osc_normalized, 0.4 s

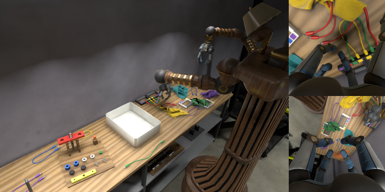R 536 -125 486, 0 0 -100, 98 -20 0, 44, tips 0 -32 178, 31 0 179, 0 31 178, -32 0 179. L 729 123 68, -3 -1 -100, -29 96 0, 162, tips 0 147 155, 14 0 179, 0 -34 132, -17 0 179. Base. Camera -479 1331 1170, 66 -52 -54, -59 -81 5

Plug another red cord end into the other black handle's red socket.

[0.000, -0.005, 0.000, 0.000, 0.000, 0.000, 0.55, 0.000, 0.000, 0.000, 0.000, 0.000, 0.000, 0.000, 0.000, 0.000, 0.000, 0.000, 0.000, -0.118, -0.308, -0.003, 0.002, -0.055, -0.718, -0.66, 0.000, 0.000, 0.000, 0.000, 0.000, 0.000, 0.000, 0.000, 0.000, 0.000, 0.000, 0.000, 0.000, 0.000, 0.000]
